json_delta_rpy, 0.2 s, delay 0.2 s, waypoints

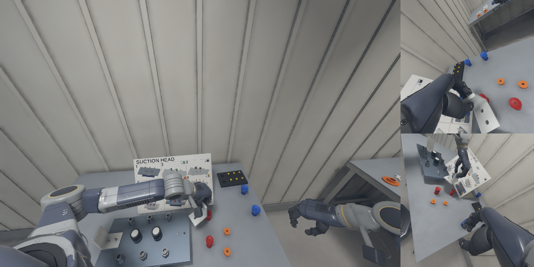R 419 -266 241, 0 0 -100, 50 87 0, 23, tips 15 28 125, 23 66 126, 6 65 125, -10 40 66, -22 39 60. L 450 95 174, 1 0 -100, -78 63 -1, 4, tips 15 -36 124, 24 -55 125, 6 -55 125, -10 -43 56, -22 -42 51. Base. Camera 120 22 767, 82 21 -54, 25 -97 0

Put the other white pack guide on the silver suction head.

{"right": {"position": {"x": 0.1, "y": -0.5, "z": -0.1}, "rotation": {"roll": 0.0, "pitch": 0.3, "yaw": 0.5}, "thumb": {"thumb_x": 0.0, "thumb_y": 0.4, "thumb_z": 0.1}, "index": {"index_x": -0.2, "index_y": 0.3, "index_z": 0.0}, "ring": {"ring_x": 0.0, "ring_y": -0.1, "ring_z": 0.0}, "little": {"little_x": 0.2, "little_y": 0.1, "little_z": 0.0}}, "left": {"position": {"x": -48.0, "y": 22.1, "z": 12.4}, "rotation": {"roll": -0.1, "pitch": 0.3, "yaw": -17.2}, "grip": 0.00, "thumb": {"thumb_x": 0.9, "thumb_y": -11.7, "thumb_z": -3.9}, "index": {"index_x": -1.4, "index_y": 6.3, "index_z": -2.2}, "middle": {"middle_x": -0.4, "middle_y": 4.9, "middle_z": -2.6}, "ring": {"ring_x": 0.2, "ring_y": 0.4, "ring_z": 0.1}, "little": {"little_x": 0.9, "little_y": 1.4, "little_z": 1.4}}, "base": {"forward": -0.1, "left": 0.4, "turn_left": 0.0}}
